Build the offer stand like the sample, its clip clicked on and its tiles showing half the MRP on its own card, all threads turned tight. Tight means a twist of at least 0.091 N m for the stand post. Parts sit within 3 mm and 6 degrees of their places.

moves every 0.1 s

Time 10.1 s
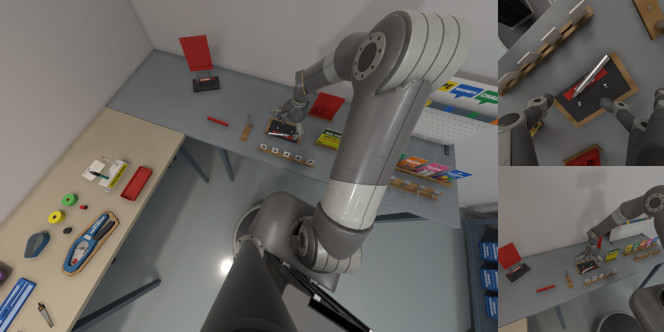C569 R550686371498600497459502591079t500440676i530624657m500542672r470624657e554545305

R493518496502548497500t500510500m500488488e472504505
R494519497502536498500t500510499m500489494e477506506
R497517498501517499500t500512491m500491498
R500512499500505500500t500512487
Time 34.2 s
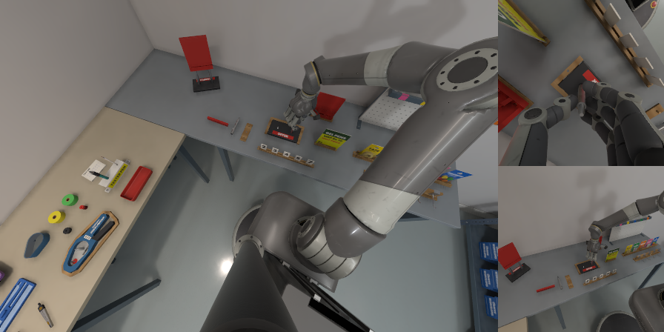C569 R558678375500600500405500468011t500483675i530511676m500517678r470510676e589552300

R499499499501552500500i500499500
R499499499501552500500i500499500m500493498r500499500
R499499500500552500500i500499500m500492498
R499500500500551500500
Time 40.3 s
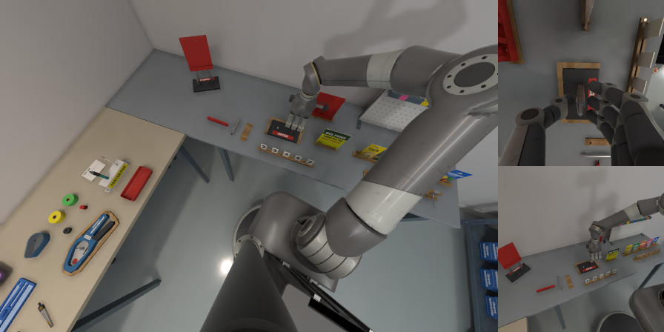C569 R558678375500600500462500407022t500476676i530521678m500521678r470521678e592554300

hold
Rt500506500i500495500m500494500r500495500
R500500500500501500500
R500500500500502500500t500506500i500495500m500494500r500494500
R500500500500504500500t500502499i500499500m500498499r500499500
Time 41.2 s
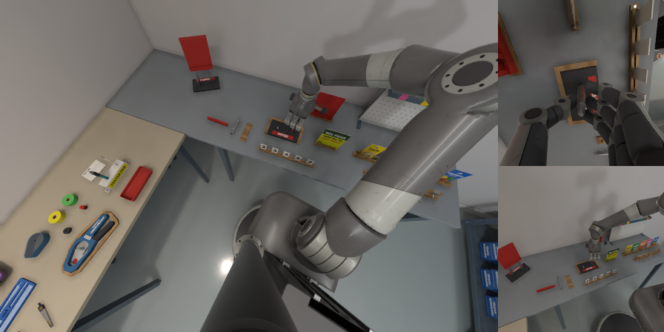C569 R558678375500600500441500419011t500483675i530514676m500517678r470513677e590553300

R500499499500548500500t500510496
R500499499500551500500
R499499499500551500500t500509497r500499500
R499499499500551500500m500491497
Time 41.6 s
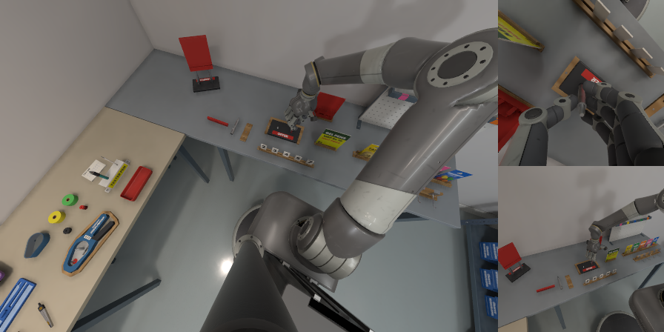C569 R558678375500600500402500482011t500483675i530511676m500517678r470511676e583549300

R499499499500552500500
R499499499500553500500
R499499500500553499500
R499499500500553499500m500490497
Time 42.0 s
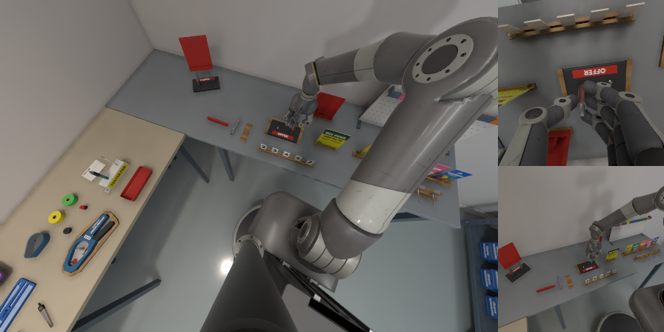C569 R558678375500600500419501559011t500483675i530511676m500518678r470510676e575546301

R499499500501554500500t500509496
R499499500501554500500
R499500500500554500500
R499500501500554500500
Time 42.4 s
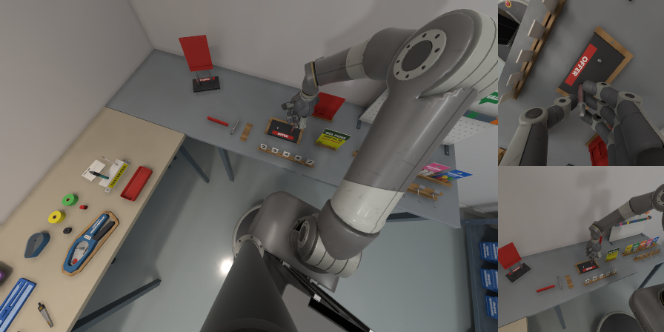C569 R558678375500600500490500599011t500483675i530511676m500517678r470510676e568544301

R500499501500553500500
R500499501501554500500
R500500501501554500500e486498501
R500499501500554500500
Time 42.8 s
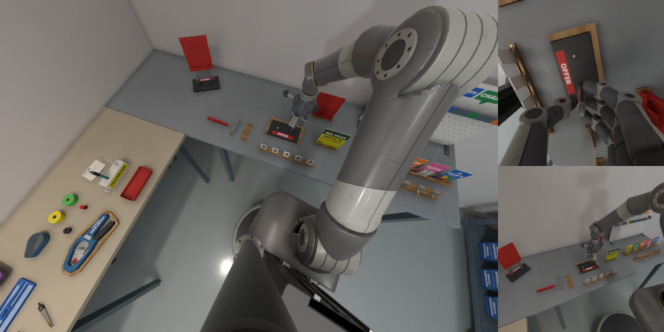C569 R558678375500600500567500574011t500483675i530511676m500517678r470510676e561543301

R500499501500554500500
R500500501500554500500
R501500500500553500500
R501500500500553500500
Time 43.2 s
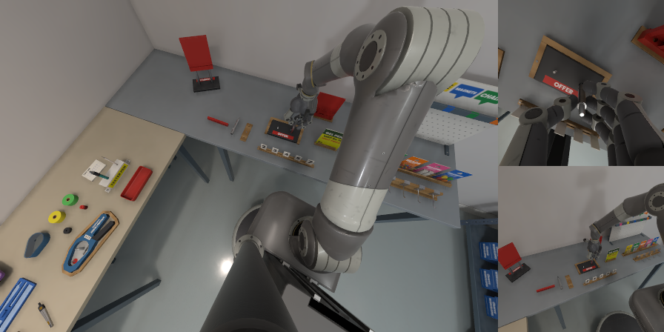C569 R558679375500600500600500501011t500483675i530511676m500517678r470510676e553543302

R501499500500554499500
R501500500500554499500
R501500500500553500500
R501499499500548500500
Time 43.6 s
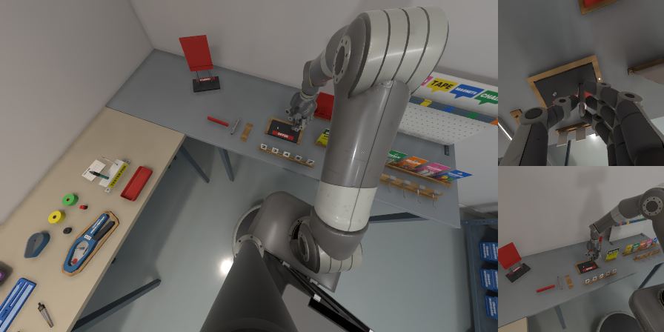C569 R558679375500600500568500427011t500483675i530511676m500517678r470510676e544544302

R501500499500540500500e489501500
R501500499500523500500
R501499499500507500500
hold
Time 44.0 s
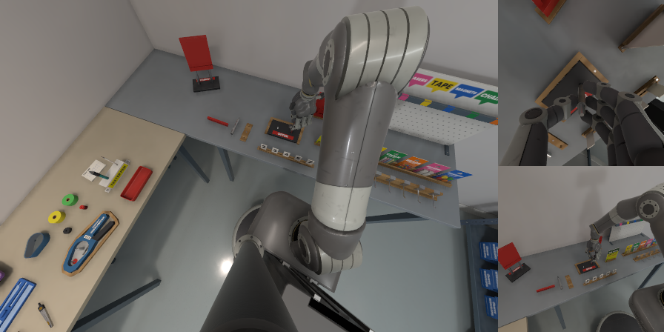C569 R558679375500600500535500406011t500483675i530511676m500517678r470510676e541544303

hold
Rt500505498m500495498
R501500499500496500500t500501500m500499500
R500500499500487500500t500498500i500502500m500502500r500502500
R500500499500476500500t500497500i500503500m500503500r500503500
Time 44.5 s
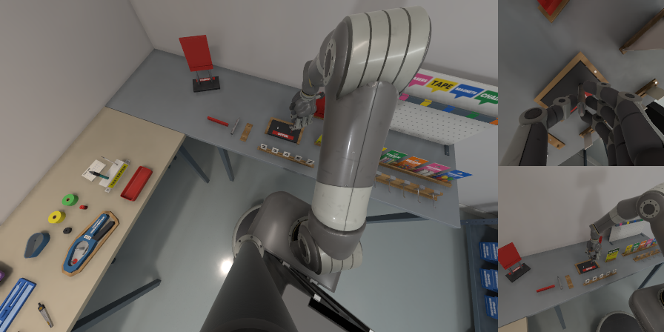C569 R558678375500600500543500410014t500482676i530512676m500518679r470511676e542544303

R501500499500462500500t500496500i500505500m500504500r500505500
R500500499500451500500
R500500500500447500500
R500500500500446500500i500503501r500503501
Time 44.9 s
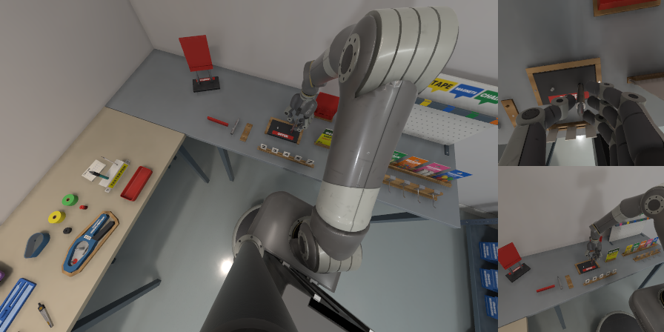C569 R558679375501600500586499448020t500478676i530516676m500522679r470515676e548543302

R500499500500446500500t500499500i500504501r500504501
R500499500500447500500t500499500r500505502
R500500500499447500500t500499500i500503501m500499499
R500500500499446500500t500499500i500502501r500503501
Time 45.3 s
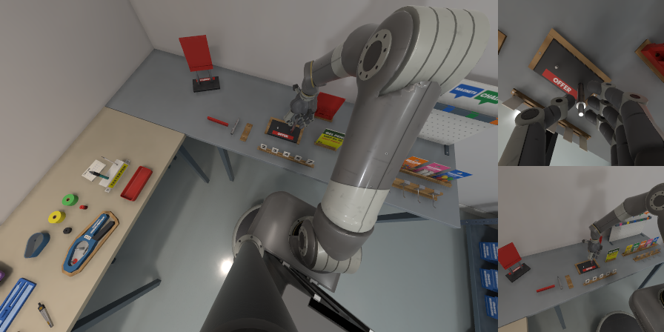C569 R558678375501600500596499528022t500477676i530519677m500522679r470519677e556543302

R500500500500446501500i500502501
R500500500500446501500e522502498
R500500500500446500500
R500500500500446500500
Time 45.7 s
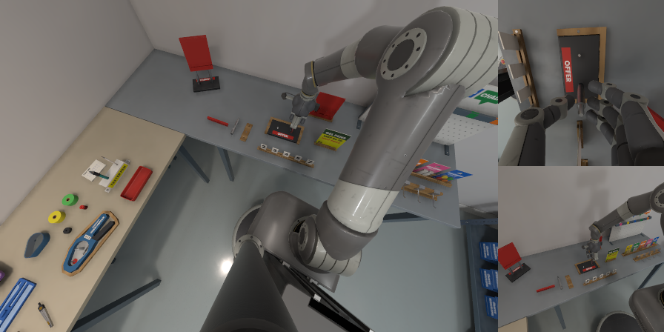C569 R558678375500600500533499594021t500477676i530521678m500521678r470521678e564544301

R500500500499447500500
R501500500499447500500
R500500500500446500500
R500500499500446500500
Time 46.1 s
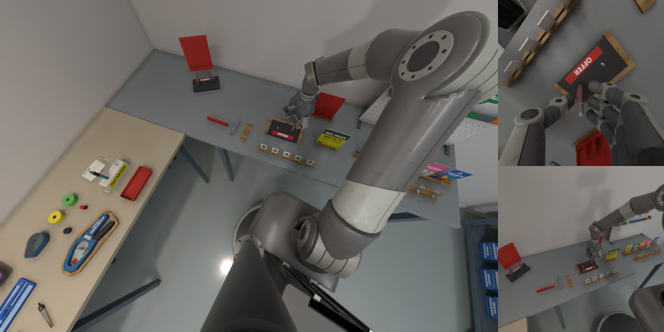C569 R558678375500600500452500588021t500477676i530521678m500521678r470521678e571545300

R500500499500446500500
R500500500499447500500
R500500500499448500500
R500500500500448500500
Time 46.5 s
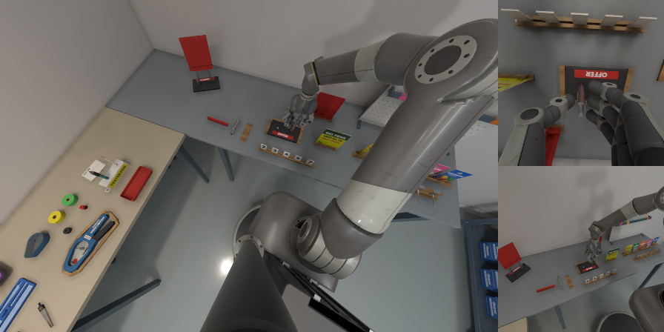C569 R558678375501600500406501534021t500477676i530521678m500521678r470521678e578548300

R500500500500449500500
R500500500500449500500
R500500500500449500500e518509499
R501500500500449500500
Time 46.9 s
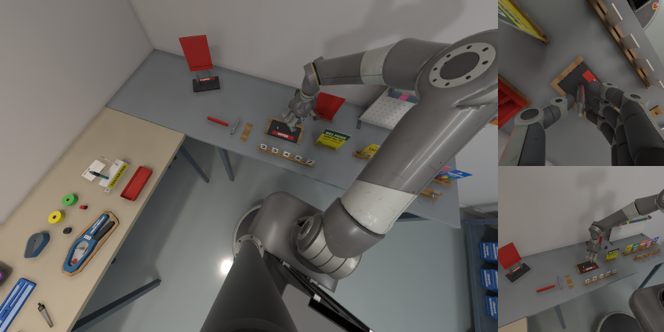C569 R558678375500600500410500457021t500477676i530521678m500521678r470521678e586551300

R501500500500452500500
R500500500500457500500
R499500500499472500500
R500500500500489500500
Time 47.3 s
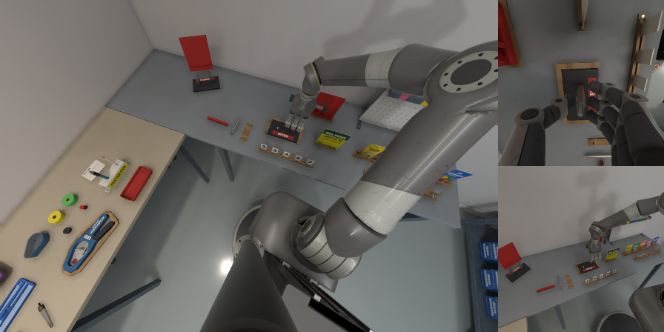C569 R558678375500600500458500409021t500477676i530521678m500521678r470521678e590553300

hold
hold
R500500500500502500500t500501500i500498500m500499500r500499500
R500500500t500505500i500495500m500496500r500496500
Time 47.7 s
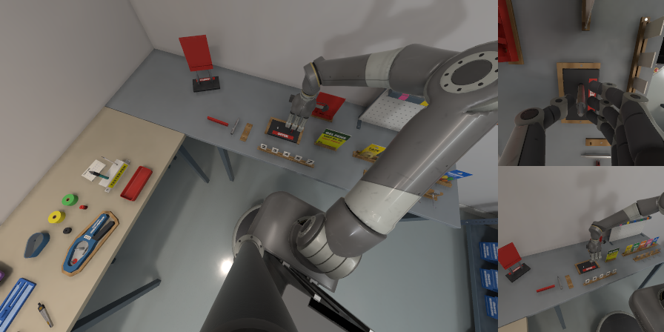C569 R558678375500600500461500408021t500477676i530521678m500521678r470521678e590553300

R500500500500503500500
R500500500500506500500t500505500i500495500m500496500r500495500
R500500500500512500500t500501500i500499500m500500501r500499500
R500500500500519500500t500504498i500499499m500498499r500499499
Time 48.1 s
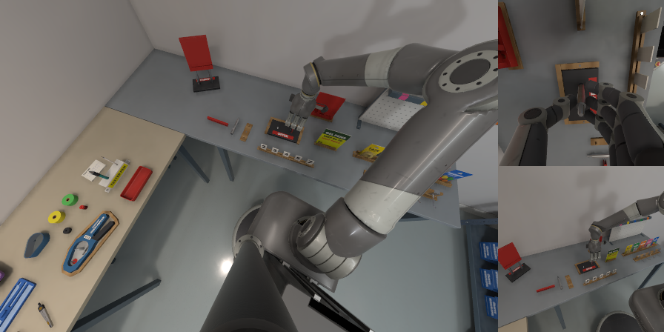C569 R558678375500600500452500412014t500481676i530516678m500518678r470517678e590553300

R500500499500533500500t500508497i500497499m500496498r500497499e482490501
R500500499500546500500t500510496i500496498m500494497r500496498
R499499500500550500500
R499499500500551500500t500509496i500497499m500493498r500497499
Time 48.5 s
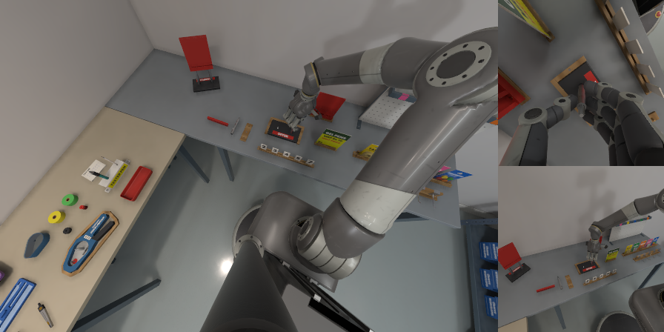C569 R558679375500600500409500458012t500483675i530513676m500518678r470514676e582549300

R499499499500552500500t500509497
R499499500500553500500
R499499500500554500500i500499500
R499499500501554500500i500499500m500492498
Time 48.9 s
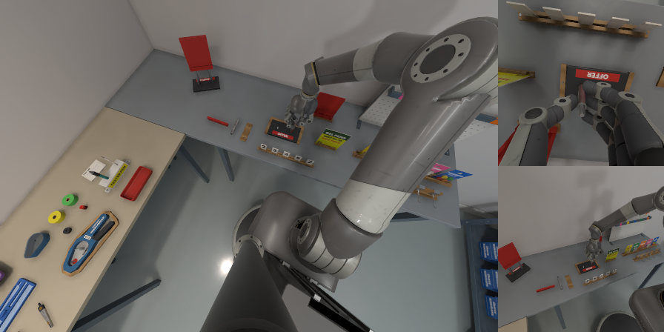C569 R558679375500600500407500537011t500483675i530511676m500518678r470512676e575547301

R499499500501554500500r500499500
R499499501500554500500i500499500
R499500501500553500500t500509496m500491497
R499499501500553500500
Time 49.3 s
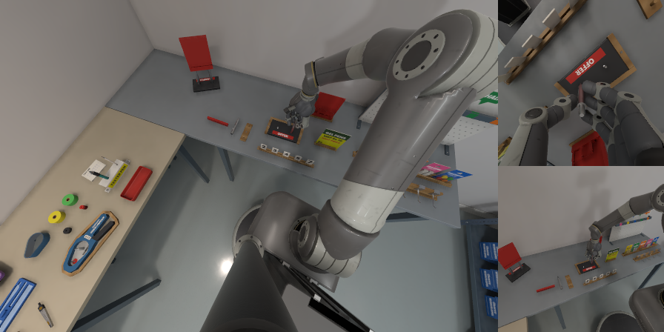C569 R558679375500600500465500594011t500483675i530510676m500517678r470511676e567544301

R500499501500554500500
R500500501500554500500
R500499501501554499500
R500499501500554499500
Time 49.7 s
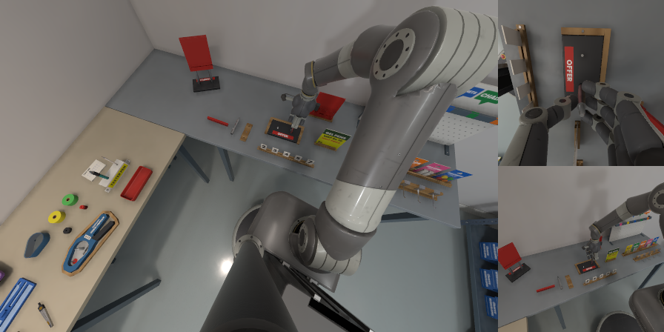C569 R558679375500600500547500588011t500483675i530510676m500518678r470511676e559543301

R501500501500553500500
R501500500501554500500t500509497
R501499500501554500500
R501499500500554500500
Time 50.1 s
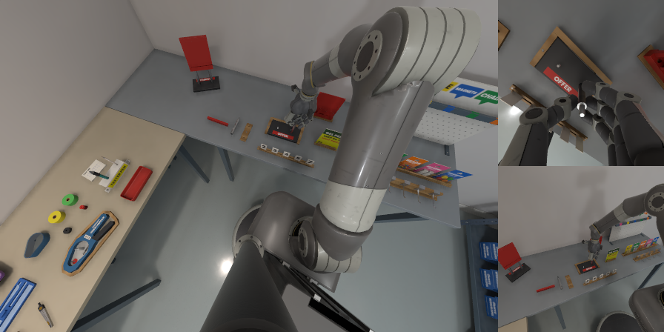C569 R558679375500600500597500525011t500483675i530510676m500518678r470511676e552543302

R501500500500554500500i500499500m500491497
R501500500500554500500t500510496r500499500
R501500499500554500500
R501500499500553500500t500509496
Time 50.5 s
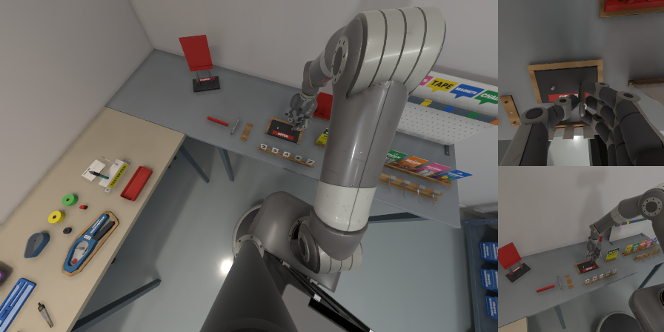C569 R558679375500600500583500445011t500483675i530509676m500518678r470510676e543544302

R501500499500549500500t500509497
R501500499500542500500t500508497i500501500r500501500e487503501
R501500499500527500500
Rt500507497
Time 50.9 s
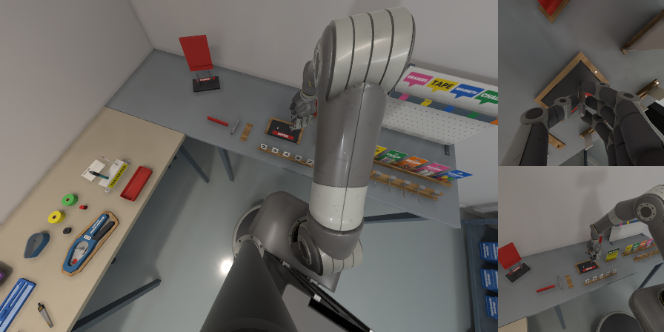C569 R558679375500600501536501407011t500483676i530510676m500518678r470511676e538545303

hold
Rt500508497
Rt500507497m500492497
Rt500503499m500497499
R500500499499497500500t500499500m500501500
R500500499499489500500t500498500i500502500m500502500r500502500
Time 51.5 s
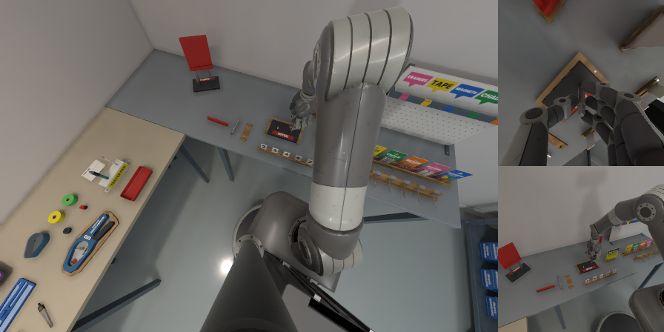C569 R558679375500600500536500407013t500482676i530510676m500518678r470511676e537545303

R500500499500479500500t500497500i500504500m500503500r500504500
R500500499500466500500t500496500i500505500m500504500r500505500
R500500499500453500500t500495500i500507501m500502500r500506501
R500499500500447500500i500507502r500506502
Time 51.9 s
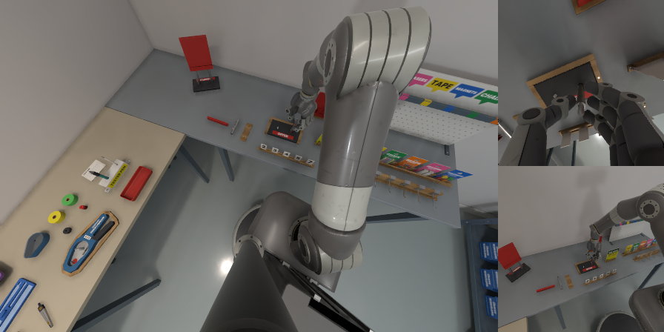C569 R558679375500600500570500429020t500479676i530514676m500522678r470515676e542544303

R500499500500447500500t500498500i500506502r500505502
R500500500500446500500
R500500500500446500500
R500500500500446500500i500501500r500501500
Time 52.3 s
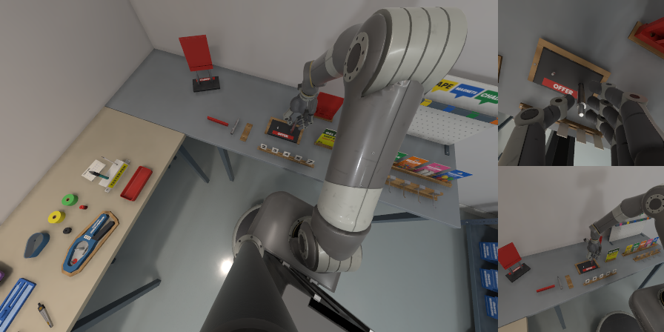C569 R558679375501600500599499515022t500476676i530520678m500522679r470520678e550543302

R500500500500447500500i500501500
R500500500499447500500
R500500500499446500500
R501500500499446501500
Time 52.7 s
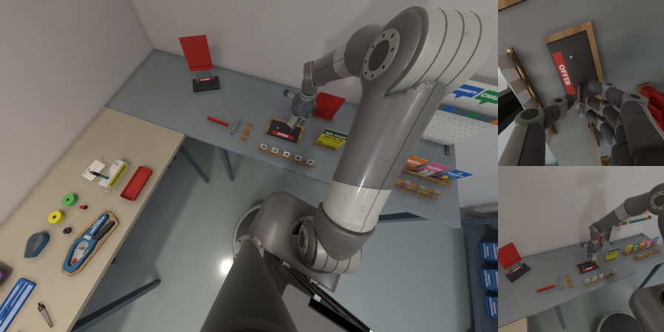C569 R558679375501600500556499583022t500476676i530521678m500522679r470521678e558543301

R501500499500446501500e522502499
R500500500500446500500
R500500500500447500500
R499500500500447500500
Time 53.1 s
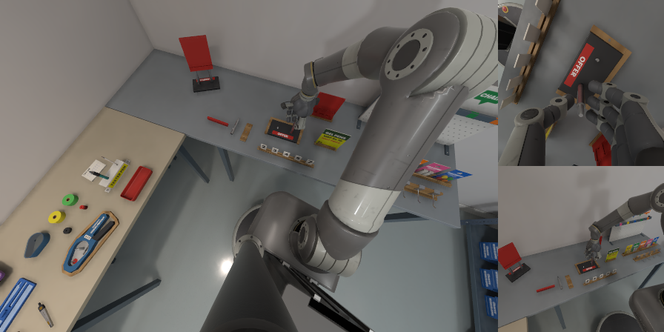C569 R558679375500600500476500597022t500476676i530521678m500522679r470521678e566544301

R500500500499446500500
R501499500499446500500
R500500500500446500500
R500500499500446500500
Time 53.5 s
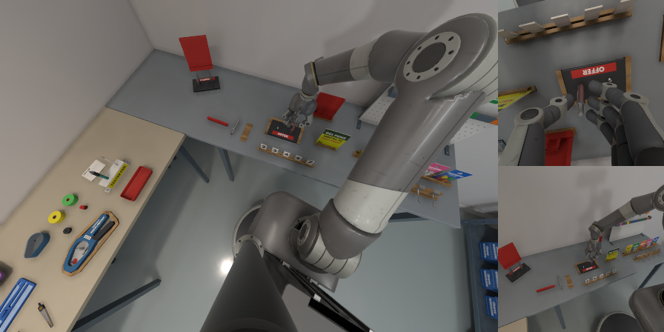C569 R558679375501600500412500547022t500476676i530521678m500522679r470521678e574546301

R500500500500447500500
R500500500500448500500
R500500500499448500500
R500500500499448500500
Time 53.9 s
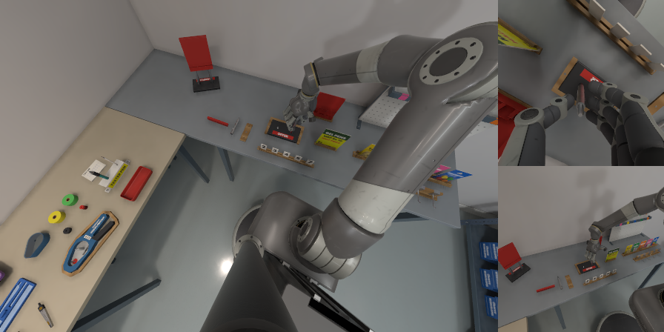C569 R558679375501600500405500468022t500476676i530521678m500522679r470521678e581549300

R500500500500449500500
R500500500500452500500
R500500500500457500500
R500500500500470500500
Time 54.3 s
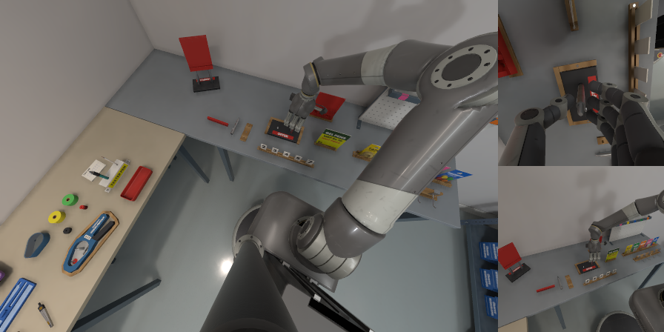C569 R558679375501600500445500416022t500476676i530521678m500522679r470521678e586551300

R500500500500487500500
hold
hold
R501500500500502500500t500505500i500495500m500494500r500496501
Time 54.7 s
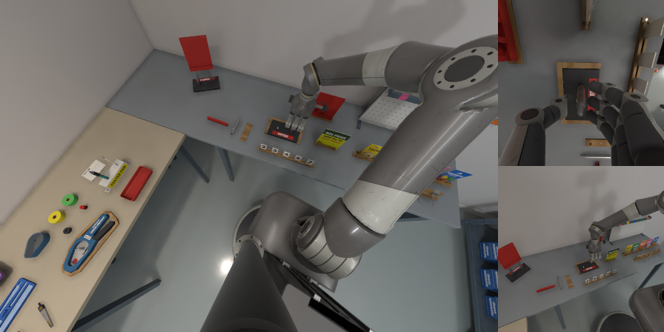C569 R558679375501600500462500407022t500476676i530521678m500522679r470521678e587552300

R501500500500503500500
R500500500500503500500t500505500i500495500m500494500r500495500e503502500
R500500500500505500500t500501499i500500499m500498499r500499499
R500500500500511500500t500504498i500499499m500497498r500498499
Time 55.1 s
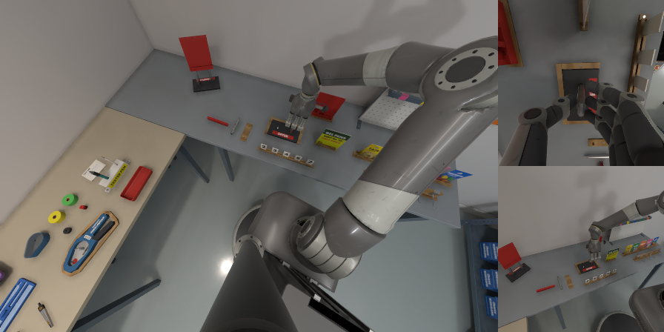C569 R558679375501600500459500409014t500480676i530517678m500517679r470517678e588552300

R499500500500520500500t500508497i500497499m500495498r500497499
R500500500500533500500t500510496i500496499m500494498r500496498
R500499500500545500500m500494498
R500499499500551500500t500509497i500497499m500492498r500497499
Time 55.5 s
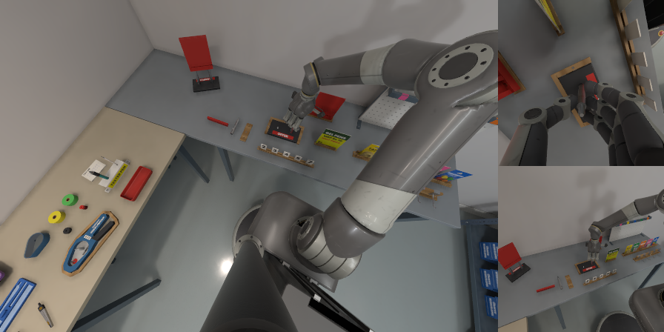C569 R558679375500600500420500441012t500483675i530514677m500517678r470513676e584550300

R499500499501551500500
R499499499501552500500r500498500
R499499500500554500500m500491497
R499500500500554500500t500509497i500499500
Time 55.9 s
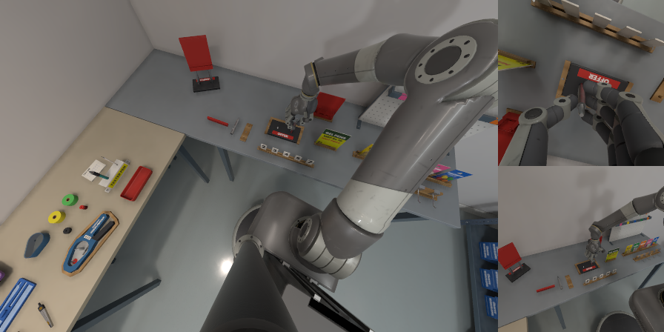C569 R558679375500600500402500518011t500483675i530512676m500517679r470511676e577547301

R499500500500553500500r500499500
R499500500500554500500t500510496i500499500
R499500500500554500500i500499500
R499500500500554500500r500499500
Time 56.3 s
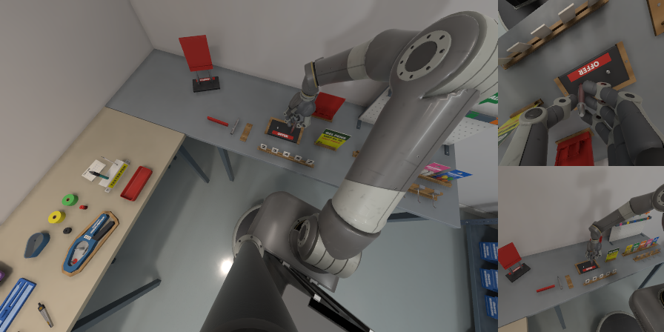C569 R558679375500600500447500585011t500483675i530511676m500517678r470510676e569545301

R500500500500554500500
R500500501501553500500
R500500501500553499500
R500500501500554499500
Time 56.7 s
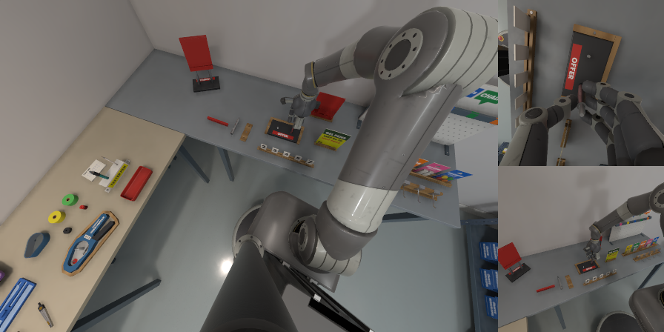C569 R558679375500600500527500596011t500483675i530510676m500517679r470510676e562544302

R500500501500554500500
R500500500501554500500
R501500500501554500500
R501500500500554500500
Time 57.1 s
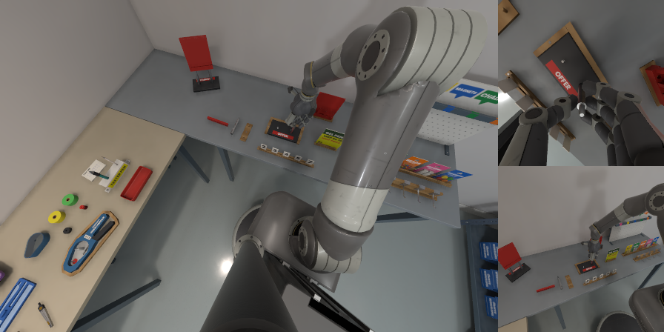C569 R558679375500600500590500545011t500483675i530510676m500517679r470510676e554543302

R501500500500554500500
R501500500500554500500e485501502
R501500500500553500500
R501500500500553500500
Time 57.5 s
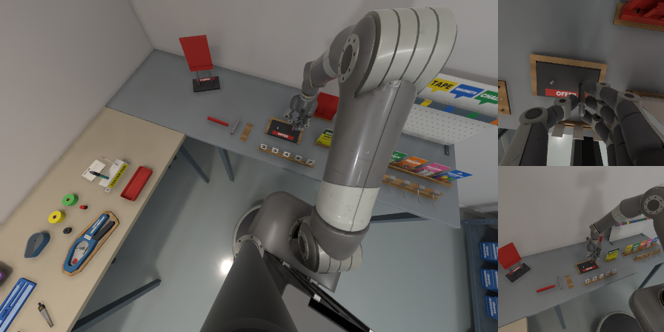C569 R558679375500600500593500464011t500483675i530510676m500517679r470510676e546544302

R501500499500553500500m500490497
R501500499500549500500
R501500499500543500500
R500500499500527499500
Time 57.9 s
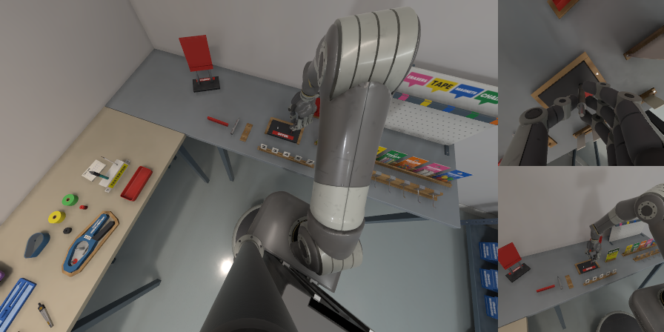C569 R558679375500600500550500413011t500483675i530510676m500517679r470510676e538545303

R500500499500510499500
hold
hold
R500500499500498500500t500506498m500494498
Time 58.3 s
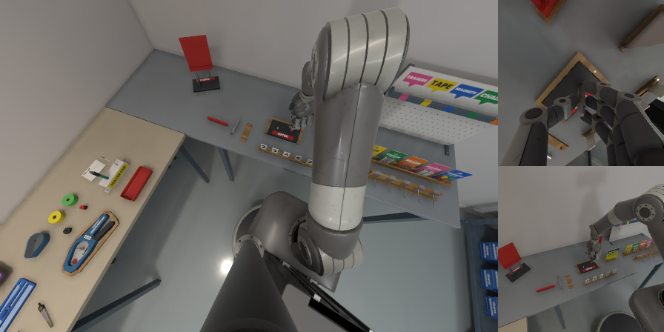C569 R558679375501600500535500406011t500483675i530510676m500517679r470510676e537545303

R501500499500496500500t500501500m500499500
R501500499500488501500t500499500i500501500m500501500r500501500
R500500499500477500500t500498500i500503500m500503500r500503500
R500500499500463500500t500497499i500505500m500504499r500505500
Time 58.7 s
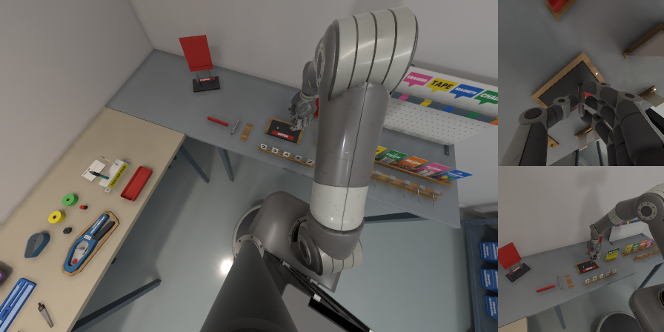C569 R558679375501600500552500415015t500481676i530511676m500519679r470511676e539545303

R500500499499452500500t500496499i500505500m500504499r500505500
R501499500500448500500m500503500
R500499501500447500500
R500500500500446500500t500499500i500503501r500504501
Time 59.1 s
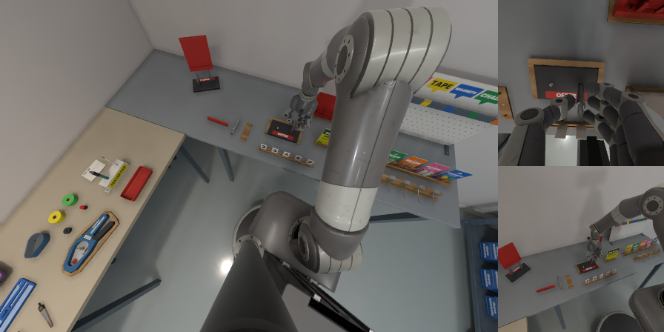C569 R558679375501600500594499466021t500478675i530516676m500522678r470515676e547543302

R500500500499447500500t500499501i500504502m500499500r500505502
R500500500499447500500i500504502r500505502
R500500500500447501500i500503501e522500498
R500500499500447501500
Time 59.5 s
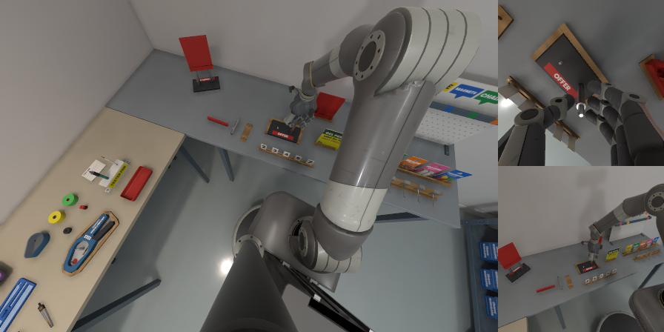C569 R558679375501600500583499555022t500476676i530520678m500522678r470520678e555543302

R501500500500447500500r500501500
R500500500500447500500i500501500
R499500500499447500500r500501500
R500500500499447500500
